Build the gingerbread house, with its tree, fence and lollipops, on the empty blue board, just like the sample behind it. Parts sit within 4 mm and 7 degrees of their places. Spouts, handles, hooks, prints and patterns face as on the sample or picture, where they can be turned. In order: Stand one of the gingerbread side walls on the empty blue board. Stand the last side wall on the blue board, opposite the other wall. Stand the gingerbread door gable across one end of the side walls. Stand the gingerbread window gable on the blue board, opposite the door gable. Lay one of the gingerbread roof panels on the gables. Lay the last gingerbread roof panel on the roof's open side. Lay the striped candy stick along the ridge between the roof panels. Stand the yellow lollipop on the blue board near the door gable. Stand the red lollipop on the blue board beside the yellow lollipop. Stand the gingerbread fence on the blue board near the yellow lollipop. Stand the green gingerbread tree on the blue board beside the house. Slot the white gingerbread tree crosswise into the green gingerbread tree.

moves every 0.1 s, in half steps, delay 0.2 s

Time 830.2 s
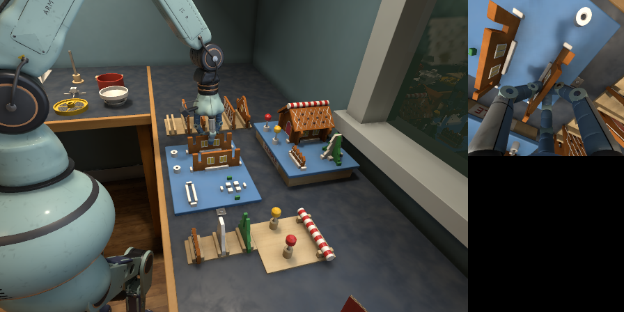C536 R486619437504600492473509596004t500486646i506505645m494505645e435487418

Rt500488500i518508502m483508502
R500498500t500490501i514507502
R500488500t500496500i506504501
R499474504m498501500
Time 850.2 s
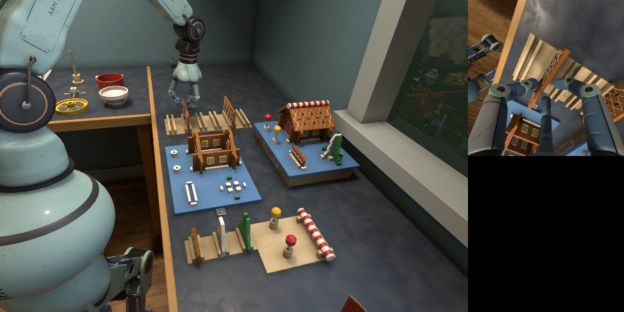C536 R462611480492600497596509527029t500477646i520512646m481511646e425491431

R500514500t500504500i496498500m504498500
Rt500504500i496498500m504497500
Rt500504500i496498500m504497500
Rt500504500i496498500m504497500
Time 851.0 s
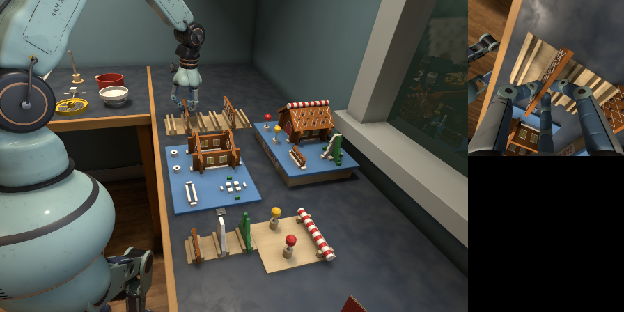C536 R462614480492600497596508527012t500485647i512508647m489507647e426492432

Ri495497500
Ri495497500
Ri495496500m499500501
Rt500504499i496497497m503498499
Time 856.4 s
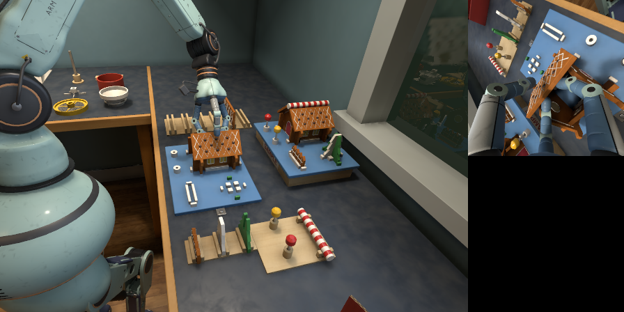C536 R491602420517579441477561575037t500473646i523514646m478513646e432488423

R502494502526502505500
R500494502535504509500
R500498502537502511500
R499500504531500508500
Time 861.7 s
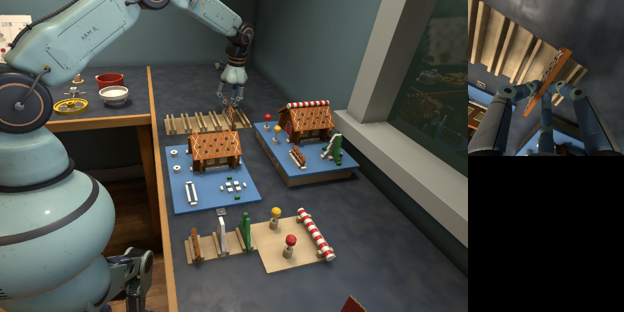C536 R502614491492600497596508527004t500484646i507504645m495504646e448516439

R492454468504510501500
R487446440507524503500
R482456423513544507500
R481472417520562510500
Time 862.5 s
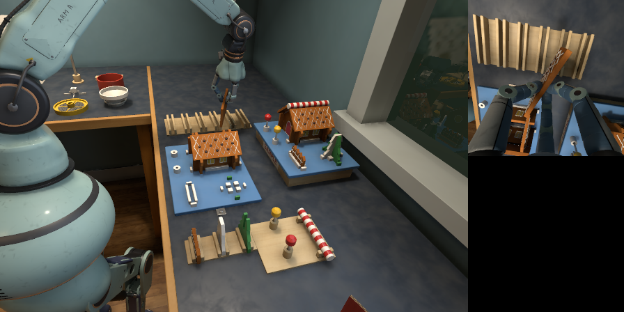C536 R497601470488597519596516478003t500485646i506504645m495504646e440491419

R483494419521568530500
R482494421520566534500
R483494419519566538500
R481498419517560538500
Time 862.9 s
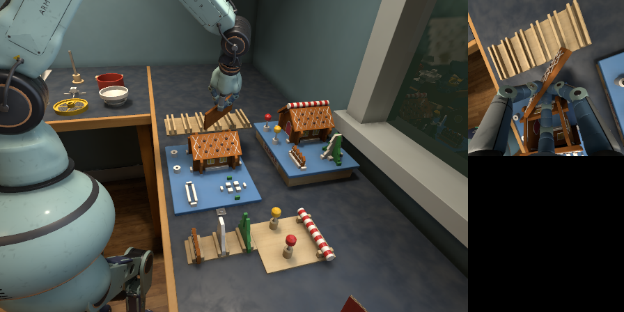C536 R493599453485590541567540437003t500485646i506504645m495504646e438485407

R482500421512546533500
R483502430508528522500
R489506451504514511500
R495508475
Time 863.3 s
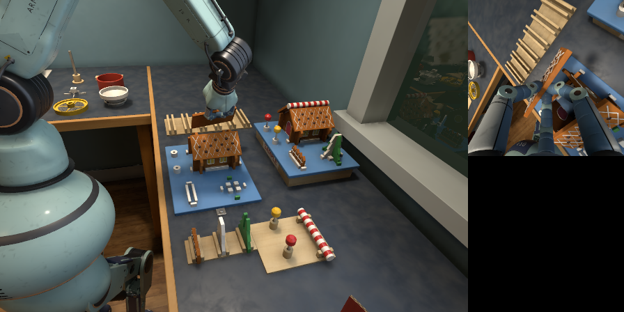C536 R489598436484580558526560424003t500485646i506504645m495504646e440483398

R498508491
R498504498
hold
hold
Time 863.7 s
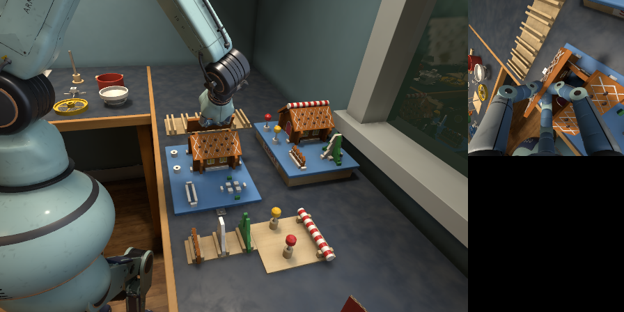C536 R488599431484579559521561424003t500485646i506504645m495504646e441483397

R500502500
R500506498502502498500
R500510498
R500512498
R500512500
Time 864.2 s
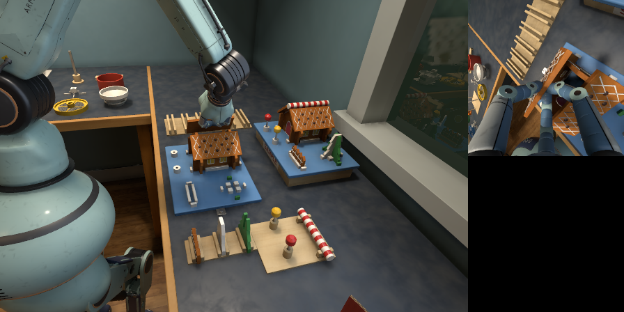C536 R488600431484579560521562424003t500485646i506504645m495504646e442483397

R500508500
R500506500
hold
hold
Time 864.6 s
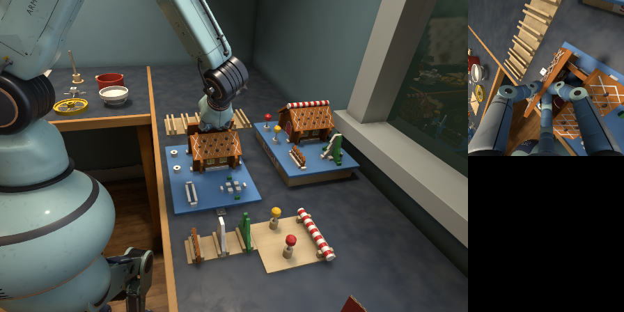C536 R488602431484579560521562424003t500485646i506504645m495504646e443484397

R500500500
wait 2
Rt500506497i493496496m507495495
Rt500499500i499500500m501500500
Rt500498500i502501500m498501500
Rt500496500i504502500m497502500
Rt500490500i510506500m487507500
Rt500486500i514507501m483508500
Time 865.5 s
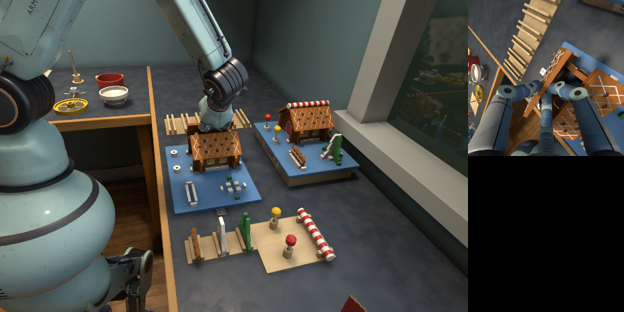C536 R488603431484578560521562424008t500483647i508506645m494505646e443484397

Rt500492500
Rt500498500i508504501m492504501
hold
hold
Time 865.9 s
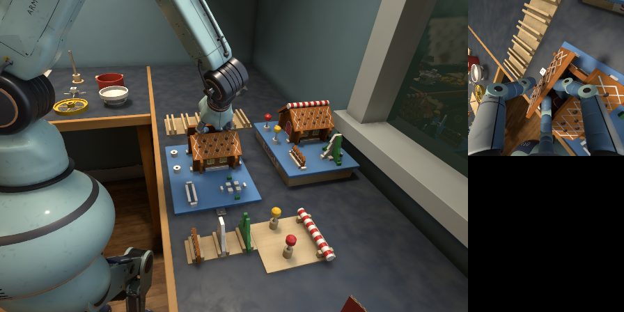C536 R488603431484578560521562424036t500471647i520512646m479513646e443484397

R500498500492500499500i501500500m499500500
R500494498474498497500
R500494498463498493500
R502498498461500491500
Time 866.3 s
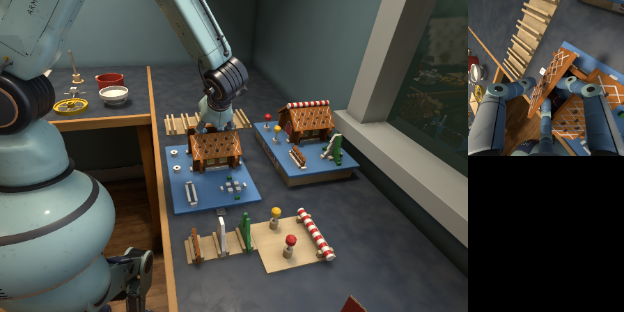C536 R488602430485581556521558422038t500473647i523514646m477514647e441483398

R502500498467500492500
R503498496477500494500
R501496494487500495500
R501494496
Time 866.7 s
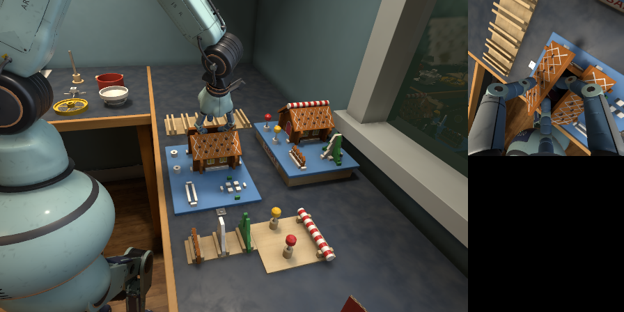C536 R488602429489594533525535410038t500473647i523514646m476514647e434480402

R501492494
R501492492
R502488490
R504482489
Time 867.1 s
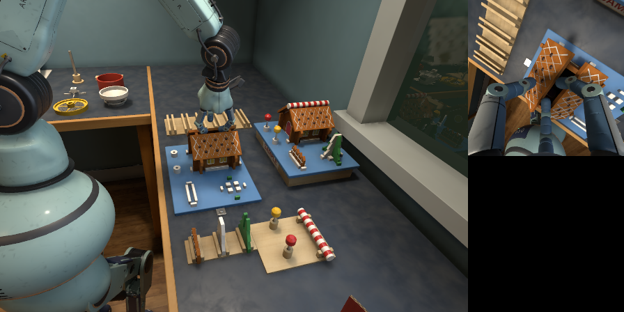C536 R489601428491595530525531408038t500473647i523514646m476513647e432479402

R517482475500498500500
R540492453498494498500
R559506434497482493500
R574516422496464487500
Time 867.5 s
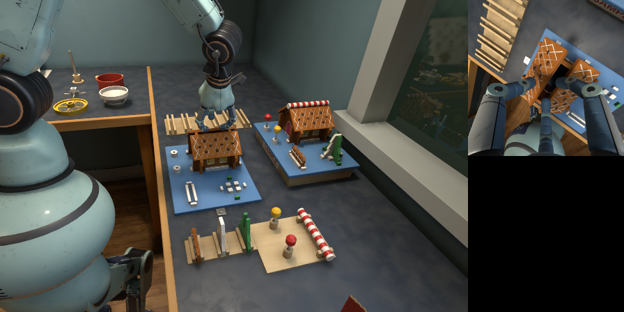C536 R491597423491595530526531409038t500473647i523513646m476513647e434479399

R577520419493448482500
R577524415492438480500
R577526415492434480500
R577526417489432482500
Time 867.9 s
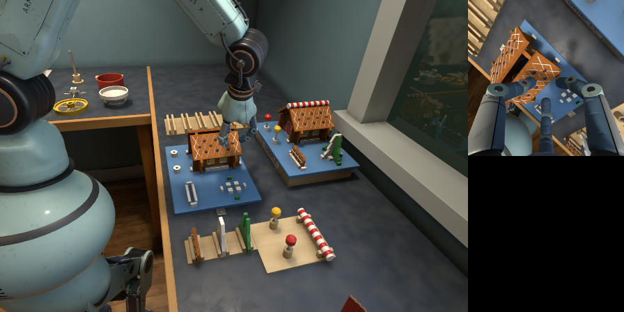C536 R507601406492597524555524420038t500473647i523513646m476513647e446485394

R577526417489432484500
R577528417488432486500
R577528417488430486500
R577528419488432488500
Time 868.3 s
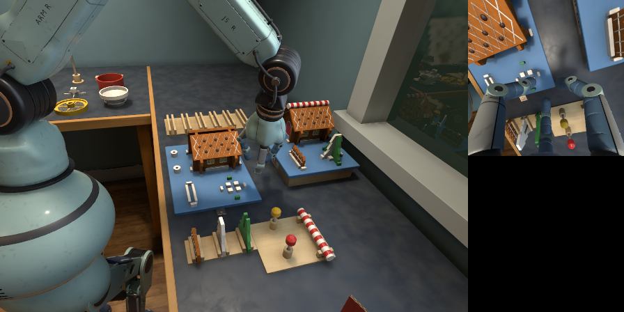C536 R524607388494599515589512457038t500473647i523513646m476513647e459495387

R577530417488434490500
R577532419487438491500
R571530424489450494500
R563530435493468495500
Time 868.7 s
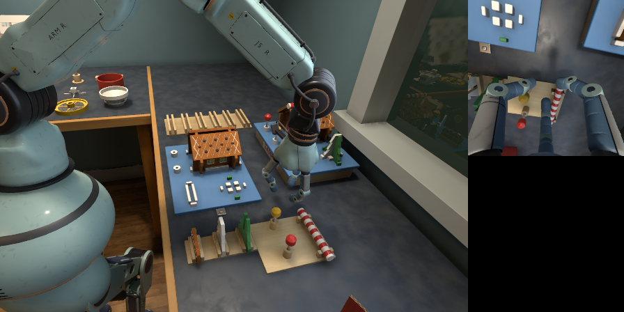C536 R540613369497600505600503505038t500473647i523513646m476513647e470507379

R548526450497484495500
R530522469498494498500
R515514485
hold
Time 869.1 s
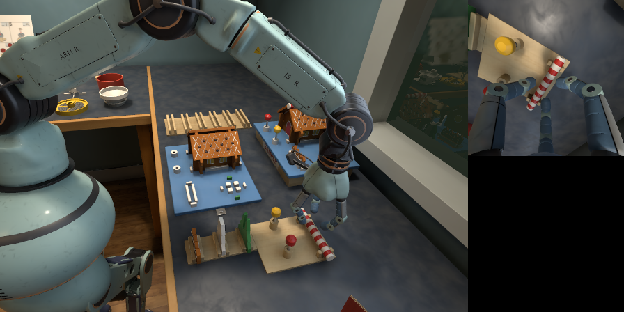C536 R552619356499600500596501526038t500473647i523513646m476513647e477519373

hold
hold
R500510502
R500520502
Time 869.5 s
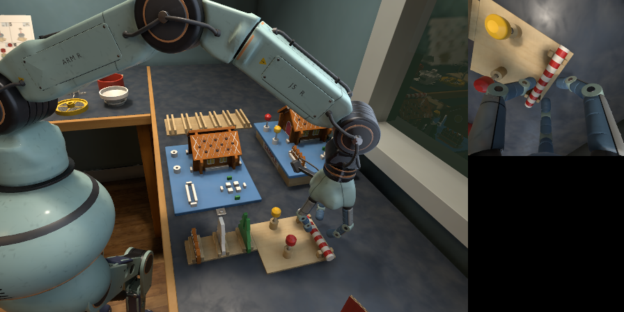C536 R554621355499600500596501526038t500473647i523513646m476513647e477520372

R500524500
R500522500
R500514500
hold
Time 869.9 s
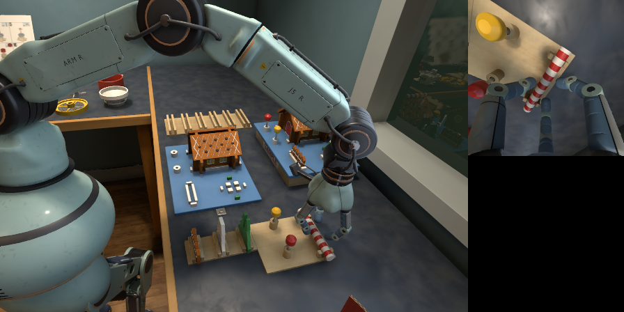C536 R553625355499600500596501526038t500473647i523513646m476513647e478522372

hold
hold
Rt500505500i496498500m504498500
hold
Rt500505500i496498500m504498500
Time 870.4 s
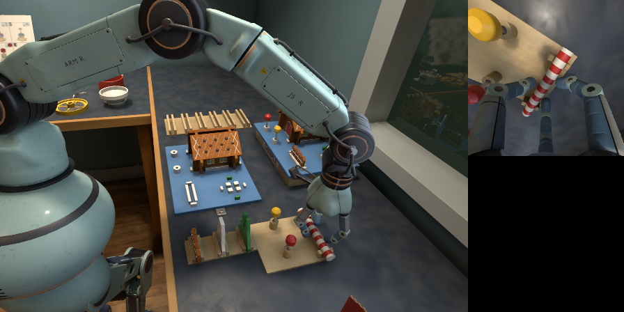C536 R553626355499600500596501526037t500474647i522513646m477513647e478522372

Rt500505500i496498500m505498500
Rt500505500i496498500m504498500
Rt500501500i496497500m505497500
Rt500499500i501500500m505497500
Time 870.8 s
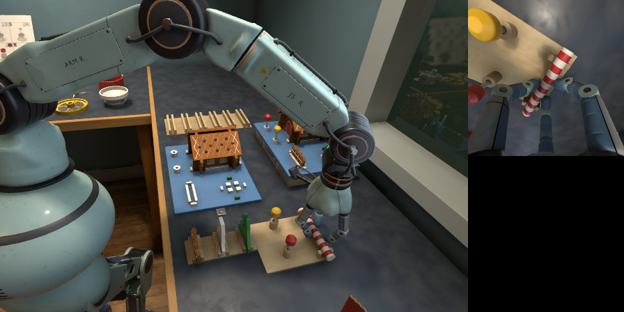C536 R553626355499600500596501526026t500479647i518511647m482511647e478522372

Rm505496500
Rm503497499
Rt500506498i495496498m504497497
Rt500510496i490494496m507495495
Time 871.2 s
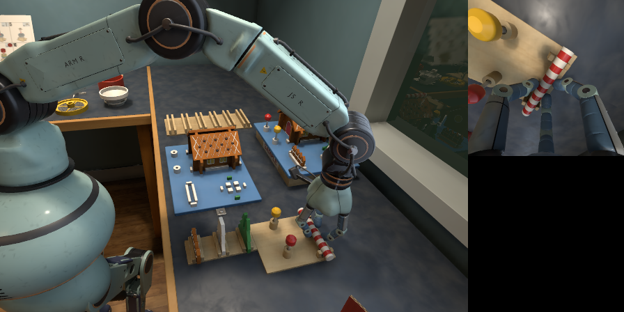C536 R553626355499600500596501526025t500477647i518511647m485509648e478522372

Rt500512495i487492494m509493494
Ri491494496
Ri495494497m506492496
Rt500510496i495494497m507493496
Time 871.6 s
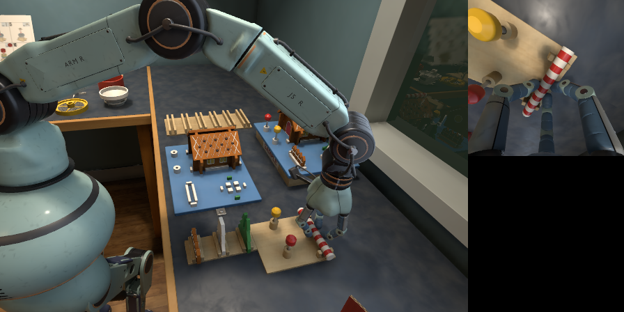C536 R553626355499600500596501526016t500479647i511509644m489509645e478522372

hold
hold
R500486500
R495470503
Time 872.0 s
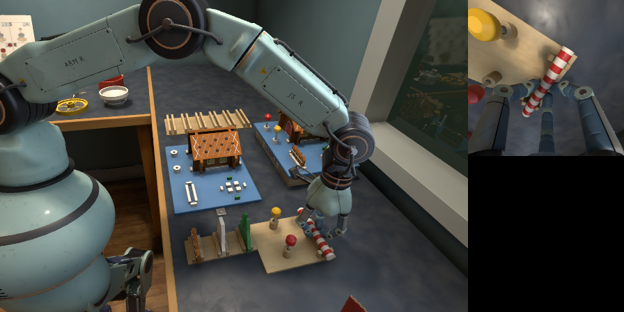C536 R553626355499600500596501526015t500479647i510509644m491509644e478522372

R479454523500504500500
R459446545500510500500
R441446566500528500500
R429456576500546502500
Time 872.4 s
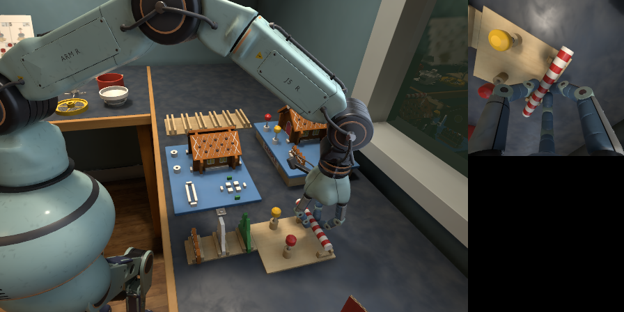C536 R549617360499600500597501523015t500479647i510509644m491509644e474513376

R421462583500560502500
R421468585500568502500
R420470587500572502500
R420472587502574500500
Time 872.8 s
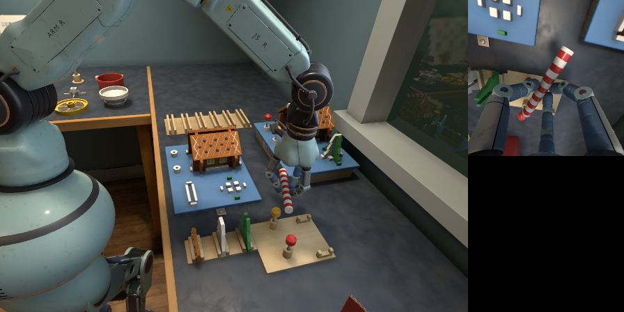C536 R533608377499600499598500481015t500479647i510509644m491509644e461497387

R420474587502572500500m504493497
R418476586502572502500
R418476588502572502500
R420476587502570502500
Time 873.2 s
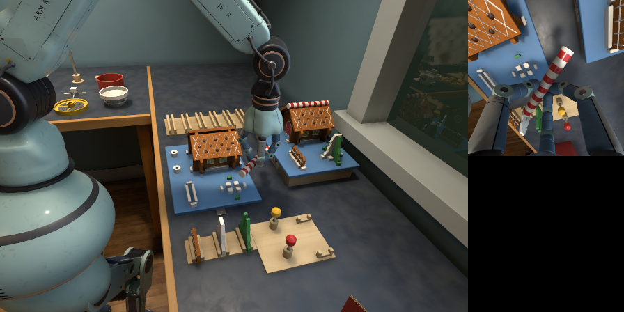C536 R515602396500600500574500433015t500479647i510509644m491509644e446486396

R420478587500566502500
R423482583500556502500
R433486573502538500500
R448492557502520500500
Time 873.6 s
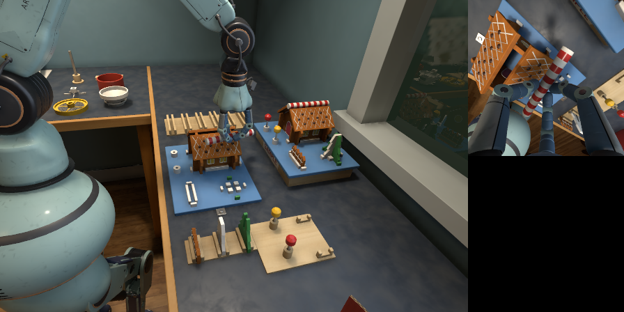C536 R498598415499600499535500406015t500479647i510509644m491509644e432479403

R469498535
R484502517
R495504507
hold
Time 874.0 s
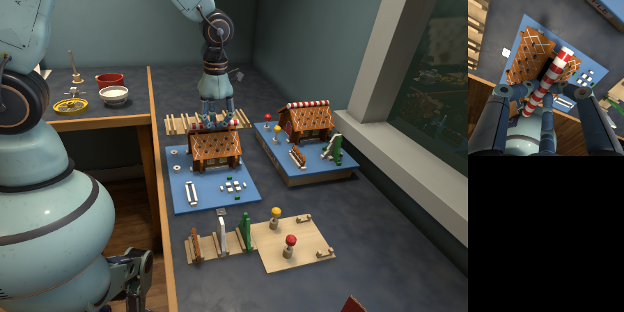C536 R490597423500600500527500404015t500479647i510509644m491509644e426477405

R500500500
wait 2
Ri497494497m503492497
hold
R500502502
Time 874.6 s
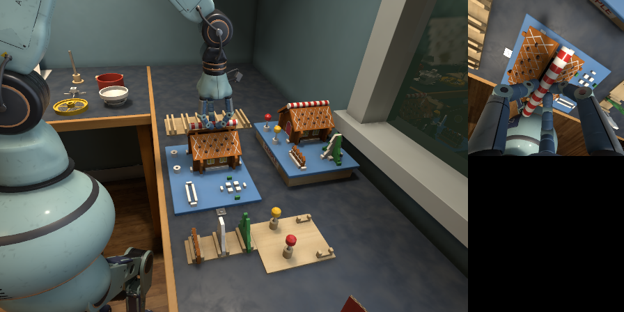C536 R490597424499600500527500404015t500479647i510509644m491509644e426478405

R500506502500502498500i496495498m505494497
R498510500
R498512500
R500512500
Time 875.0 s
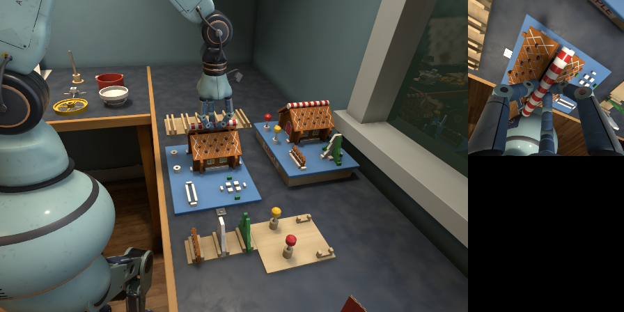C536 R490598424500600500526500403015t500479647i510509644m491508644e426478405

R500510500
R500508500
hold
R500502500
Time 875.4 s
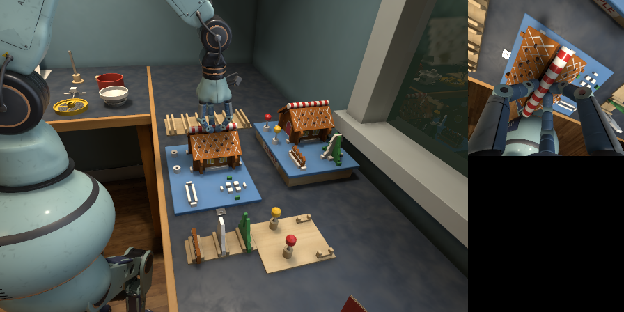C536 R490601424500600500526500403015t500479647i510509644m491509645e428478406

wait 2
Rt500508497i497496498m503495498
Rt500503499i499499499m501498499
Rt500499500i501501500m499501500
Rt500497500i503502500m497502500
Rt500497499i503501500
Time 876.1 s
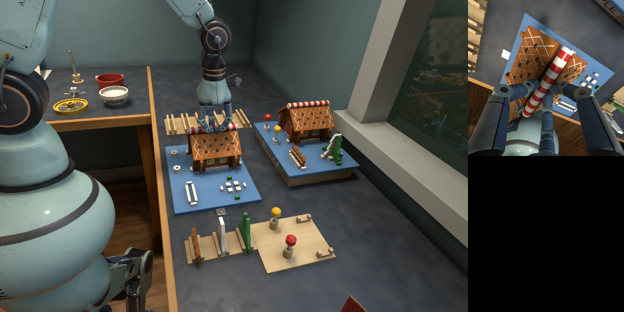C536 R490601424500600500526500403015t500479647i510509644m491509644e428479406

Ri503501500
Rt500499500m497501501
Rt500501501
hold
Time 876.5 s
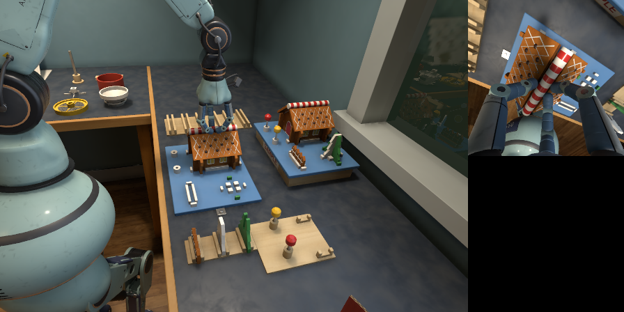C536 R490601424500600500526500403021t500476647i513511644m489510644e428479406

Rt500501500m497501501
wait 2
R500488500t500494500i509504502m486506502
R503474494500498500500i510504502m483507503
R518466469500492500500i510503502m488504502
R538472442500482500500t500499500m496501501
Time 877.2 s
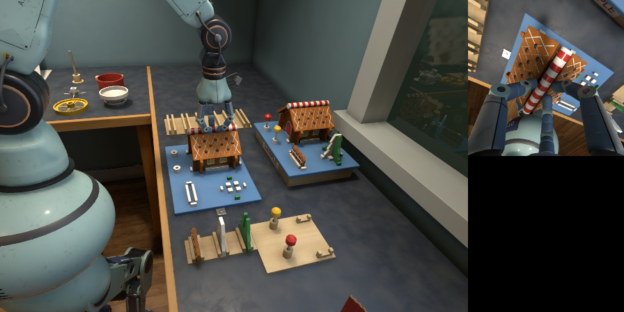C536 R490598423500600500526500404035t500472647i519513646m479514646e426478405

R551488422500460500500m500499500
R555506413498440500500
R555516413498428500500i501500500
R553520416498426500500
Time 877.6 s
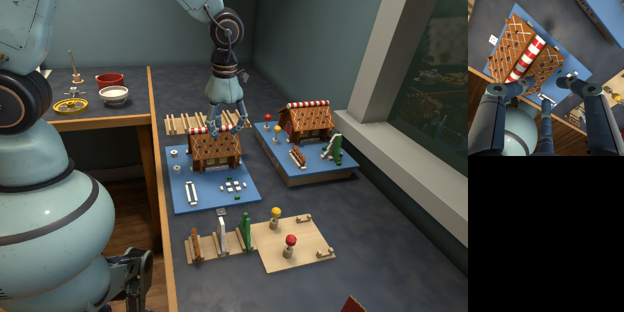C536 R500595408500600501552501415042t500471647i524514646m474515647e431478400

R552522420498426500500
R552524420498424500500
R552524420498424500500
R552526418498424500500
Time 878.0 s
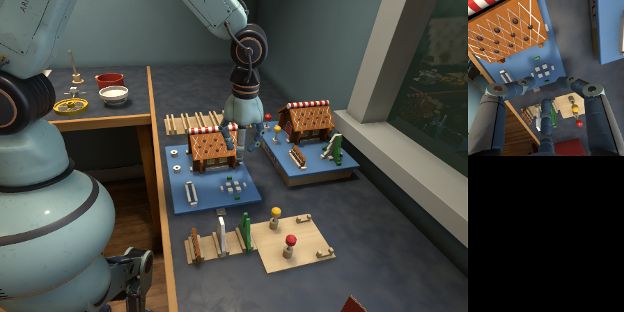C536 R511600390499600500589501455042t500471647i525514646m474515647e443483394

R550526420498426500500
R550528420500428500500
R549530426500444500500
R546530431498462498500
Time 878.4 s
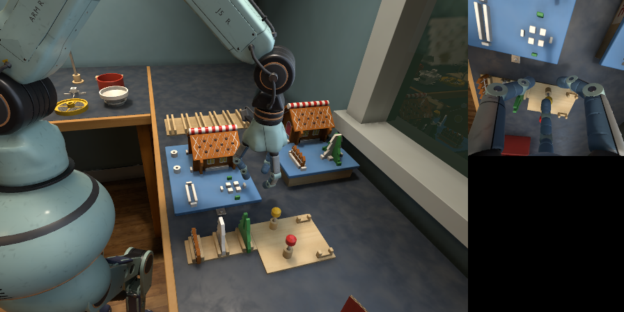C536 R522606373498600500600502509042t500471647i525514646m474515647e454490385

R532526451498480498500
R517518473
R506510489
hold
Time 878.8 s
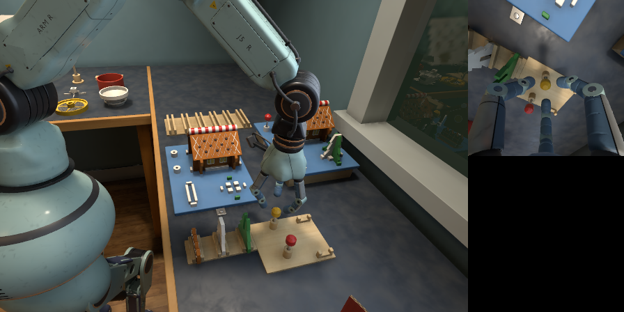C536 R529611362499600500596501527042t500471647i525514646m474515647e461497379

R500500500
hold
Rt500506500i496498500m505497500
R500506500
R500512500t500506500i496498500m505497500
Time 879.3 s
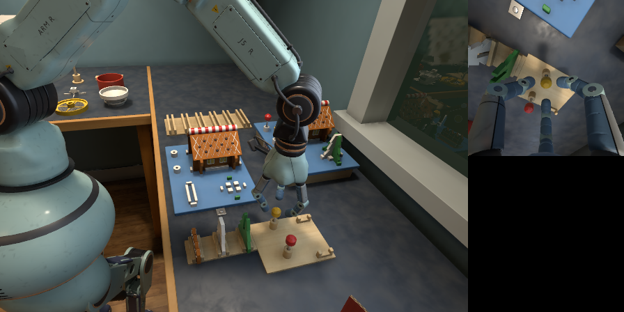C536 R530612361499600500596501527040t500472647i524514646m475515647e462497379

R500520500t500506500i496498500m505497500
R502526500t500506500i496498500m505497500
R502524500t500506499i496498500m505497499
R500516500t500506499i496498500m505497499
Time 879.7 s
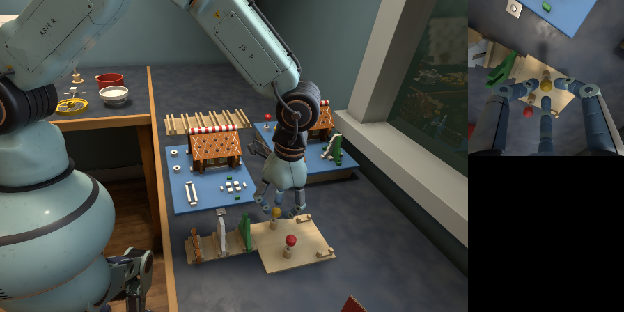C536 R530616361499600499596501527026t500480647i519511647m481511647e463499379

Rt500506500i496497500m505497500
R500502500t500499500i496497500
Rt500502499i498498499m501499499
Rt500506497i493496496m506496496
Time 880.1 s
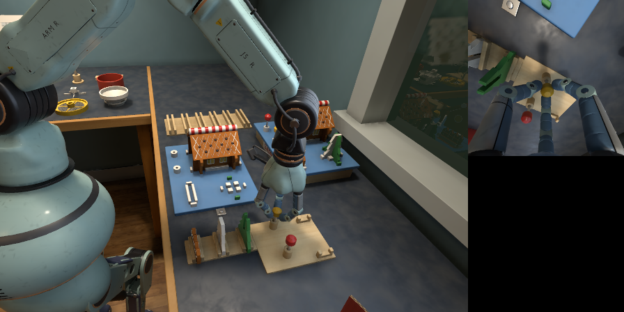C536 R530618361499600499596501527019t500484647i516510647m485509647e464500379

Rt500511495i488494493m511494493
Rt500512495i487493493m513493493
hold
Ri488492493
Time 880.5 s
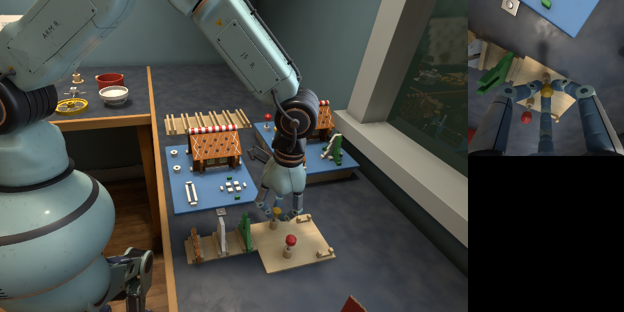C536 R530618361499600499596501527016t500485646i515509646m486508646e464500379

Rt500510495
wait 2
R500484502
R500466502
R491438506
R476418518
